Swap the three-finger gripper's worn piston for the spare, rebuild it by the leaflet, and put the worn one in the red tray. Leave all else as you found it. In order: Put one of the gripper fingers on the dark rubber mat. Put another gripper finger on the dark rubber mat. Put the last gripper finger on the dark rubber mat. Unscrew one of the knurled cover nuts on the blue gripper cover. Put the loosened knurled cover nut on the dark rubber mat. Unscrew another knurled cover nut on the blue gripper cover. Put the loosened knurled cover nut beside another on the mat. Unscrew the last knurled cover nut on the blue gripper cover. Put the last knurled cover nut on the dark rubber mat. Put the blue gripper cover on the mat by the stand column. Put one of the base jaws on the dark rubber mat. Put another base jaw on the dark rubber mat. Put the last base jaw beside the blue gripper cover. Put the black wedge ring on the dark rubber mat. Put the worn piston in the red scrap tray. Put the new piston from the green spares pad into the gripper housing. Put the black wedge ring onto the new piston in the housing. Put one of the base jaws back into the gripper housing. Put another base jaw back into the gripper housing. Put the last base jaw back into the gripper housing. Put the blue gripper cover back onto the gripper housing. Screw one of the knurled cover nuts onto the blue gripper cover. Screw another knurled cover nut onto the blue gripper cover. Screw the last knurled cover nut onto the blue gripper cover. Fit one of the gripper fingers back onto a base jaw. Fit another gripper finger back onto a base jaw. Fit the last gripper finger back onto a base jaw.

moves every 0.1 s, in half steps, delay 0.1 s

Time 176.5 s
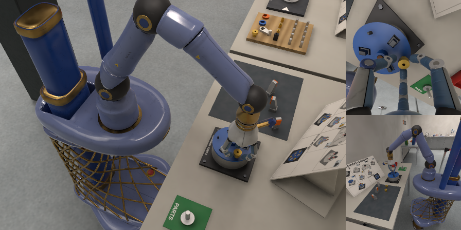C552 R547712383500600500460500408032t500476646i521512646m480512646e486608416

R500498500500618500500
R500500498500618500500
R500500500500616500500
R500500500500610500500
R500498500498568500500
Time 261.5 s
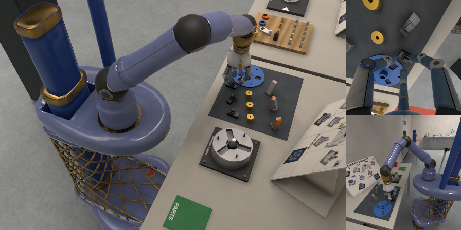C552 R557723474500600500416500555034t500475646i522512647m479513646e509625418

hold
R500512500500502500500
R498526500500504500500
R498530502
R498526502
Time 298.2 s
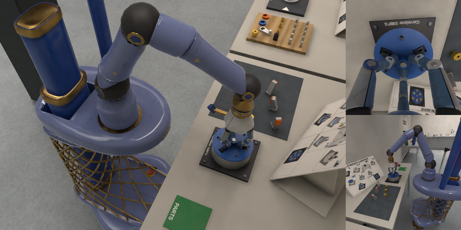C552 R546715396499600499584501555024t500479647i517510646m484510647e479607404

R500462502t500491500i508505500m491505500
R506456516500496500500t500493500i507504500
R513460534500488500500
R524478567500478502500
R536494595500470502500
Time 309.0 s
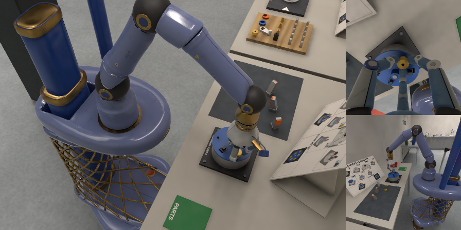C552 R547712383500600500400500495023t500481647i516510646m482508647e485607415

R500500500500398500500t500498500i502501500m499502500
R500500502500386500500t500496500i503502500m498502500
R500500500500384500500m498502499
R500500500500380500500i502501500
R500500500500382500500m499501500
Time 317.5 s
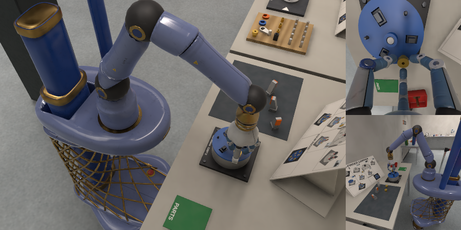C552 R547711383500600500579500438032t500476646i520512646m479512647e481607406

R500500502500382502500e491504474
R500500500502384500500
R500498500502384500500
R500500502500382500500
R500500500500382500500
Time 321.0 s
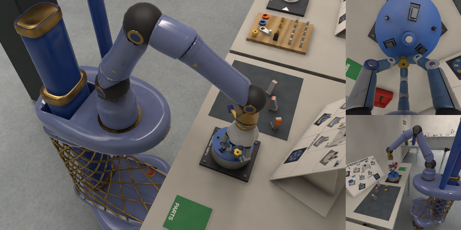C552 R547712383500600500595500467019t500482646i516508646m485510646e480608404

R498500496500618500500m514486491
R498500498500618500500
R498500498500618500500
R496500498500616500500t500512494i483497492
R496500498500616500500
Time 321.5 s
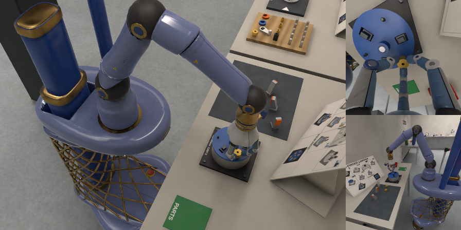C552 R547712383501600500501500400019t500481646i515507646m485509646e483607410

R496500498500616500500
R496500498500616500500
R496500498500618500500
R498500498500618502500
R498500500500616502500
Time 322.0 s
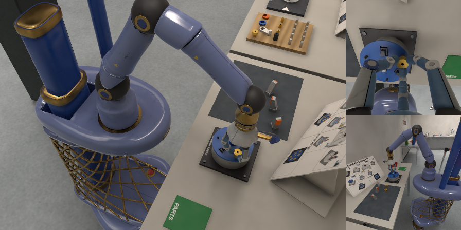C552 R547712383500600500411501454019t500481646i514507646m484508647e485607415

R498500500498610500500
R498500500498568500500t500513494i486497494
R498500500500524500500
hold
hold
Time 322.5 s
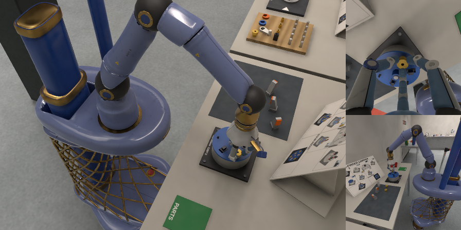C552 R547712383500600500400500506019t500481646i514508646m484508647e486607417

R498500498500496500500t500510495i489497495m512491493
R498500498500492500500t500503499i496499499m504497498
R500500500500482500500t500499500i501500500m500501500
R500500500500464500500t500499500i502501500m500501500
R500500500500430500500t500499500i502501500m499501500e492498484
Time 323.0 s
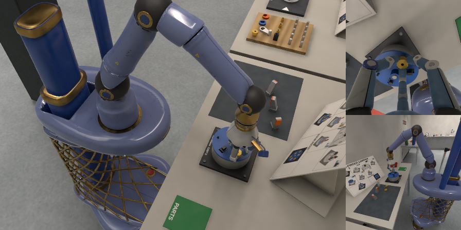C552 R547712383500600500400500495022t500479646i514508646m482508647e486607417

R498500500500398500500t500498500i502501500m499501500
R500500500500384500500t500497500i503501500m498502500
R500500500500384500500i502501500
R500498500500384500500
R500498500500382500500t500501500i502502500m499501500
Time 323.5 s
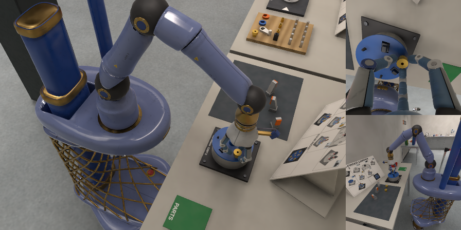C552 R547712382500600500458500409029t500476647i518510646m479510647e484607412

R500500500500384500500t500501500i503502500m500501499
R500500500500382500500m500501499
R500500500500382500500t500499500m500501500
R500500502500382502500
R500500500500382502500m500501500
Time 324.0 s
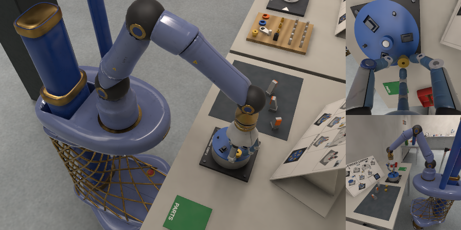C552 R547712383500600500555500416031t500476647i520512646m479511647e482607408

R502500500502384500500
R500500500502384500500e489504474
R500498500500382500500
R500498500500382500500
R500500500500384500500
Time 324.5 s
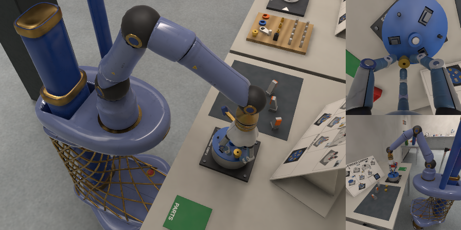C552 R547712383500600500597500523032t500476647i521512646m480512646e479608401

R500500500500382500500
R500500500500382500500
R500500500500384500500
R500500500500384500500
R500500502500382500500
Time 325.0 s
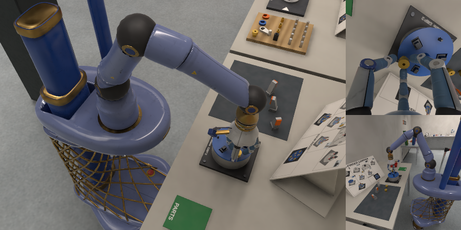C552 R547712383500600500533500594032t500476647i521512646m480512646e477609397

R500500502500382500500e489512466
R500500500500382500500
R500500498500390500500
R500500500500434500500
R500500502500478500500
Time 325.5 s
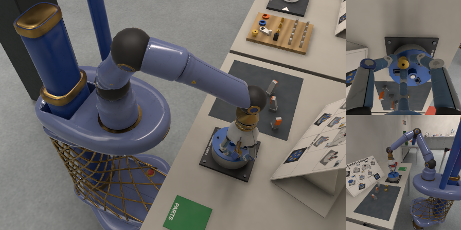C552 R547712382500600500433500574032t500476647i521512646m479512646e474613387

hold
hold
Rt500503500i498499500m502499500
R500498500500504500500t500505500i496498500m504498500
R500498500500506500500t500505500
R500500500500508500500t500505500i496498500m504497500
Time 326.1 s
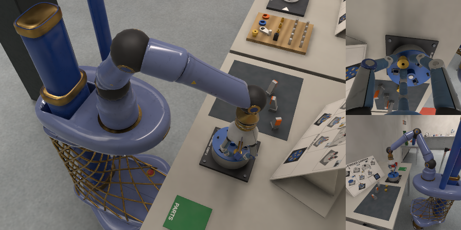C552 R547712383500600500433500574026t500479647i518511646m482511647e474613388

R500500500500518500500t500501500i496498500m504497500
R500500500500536500500t500499500i496498500m504497500
R500500500500570500500t500504498i496498498m504497498
R500500500500600500500t500510496i490495495m510494494
R500500500498614498500t500514494i485492491m515490490
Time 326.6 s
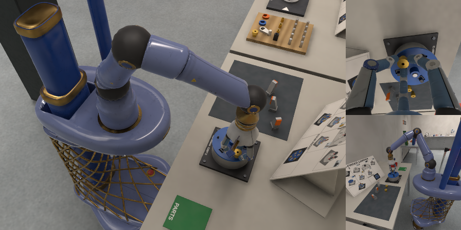C552 R547712383500600500459500591022t500480647i517509647m484510647e475612390

R500500498498618500500t500513494i484492491m516489490
R500500498500616500500m515489491
R500498498500618500500
R500498498500618500500
R500498498500618500500i484493491m514488491
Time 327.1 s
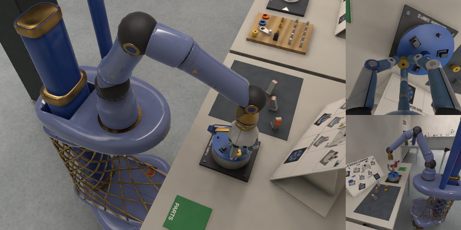C552 R547712383500600500571501570019t500483646i516508646m486511646e479609400

R500498498498618500500
R500498498498616500500e506498516
R498498498500616498500
R498498496500618498500
R498498498500616500500
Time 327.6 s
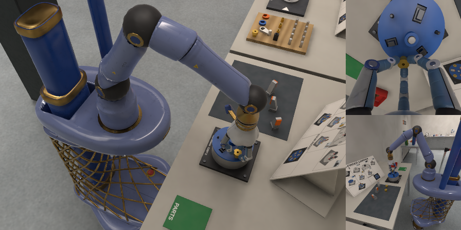C552 R547712383500600500595500468019t500483646i516508646m486511646e481608405

R498498498500618500500i483494491
R498498498500616500500
R498498498498618500500
R496500498498618500500
R496500498500618500500
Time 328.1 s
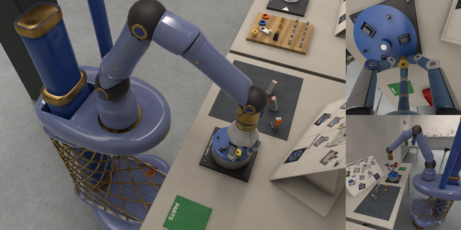C552 R547712383500600500512500401019t500483646i516508646m486510646e483607410

R496498498500616500500
R496498498500616500500
R496500498500616500500
R498500498500616500500
R498498498500618500500e506500512
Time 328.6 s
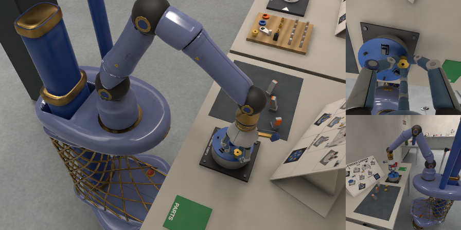C552 R547712383500600501423501436019t500482646i515508645m485510646e485607414

R498498500498610502500i485495492m514490492
R498498500498566502500
R498498500500524500500
Rt500511495i488496494m513491493
Rt500510496i489496495m511492494
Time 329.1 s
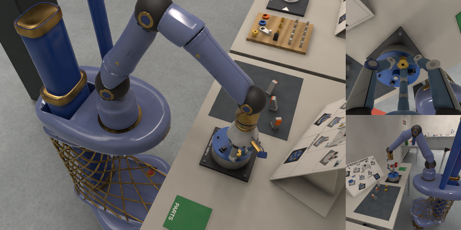C552 R547712383501600501400501506019t500482646i515509645m485510646e486607417

Rt500508496i491497496m509494495
R498498500500496500500t500503499i497499499m503498499
R498500500500492500500t500499500i500500499m499500500
R498500500500482500500t500499500i501501500m499501500
R498500500500464500500t500498500i501501500m499501500
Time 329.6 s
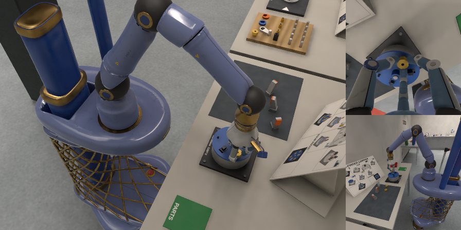C552 R547712383501600501400501498023t500480647i516509646m483510647e486607416

R500500500500430502500t500498500i502501500m499501500
R500500500500400502500t500498500m498502500
R500500500500386500500t500499499i502501500
R500498500500382500500
R500498500500382500500t500499500i502501501m499500500
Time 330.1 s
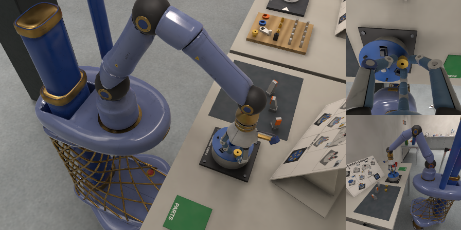C552 R547712383500600500439500421028t500477646i518510646m481512647e485607413

R500500500502382500500i502501500
R500500500502384500500
R500500500500384500500i501501500m499500500
R500500500500382500500i501501501
R500500500500382500500e491502476
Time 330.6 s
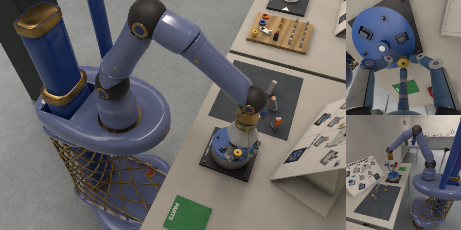C552 R547712383500600500545500411031t500477647i520512646m480512647e482607408

R500500500500382500500
R500498500500382500500
R500498500500382502500
R500500500500384502500
R502500500502384500500
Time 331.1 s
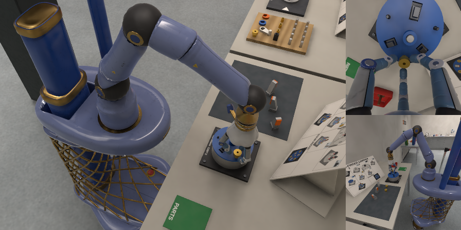C552 R547712383500600499600500500031t500477647i521512647m480512647e480608403

R500500502502382500500
R500500500500382500500
R500500500500382500500
R500500500500384500500
R500500500500384500500e487508470
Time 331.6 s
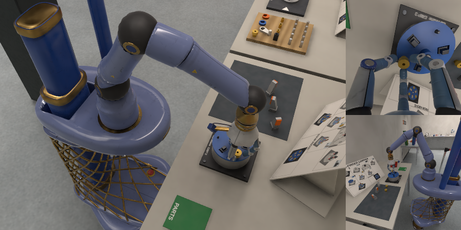C552 R547712383500600500553500585031t500477647i521512647m480512647e478609398

R500500500500382500500
R500498500500384500500
R500500502500384500500
R500500500500390500500
R500500500500434500500
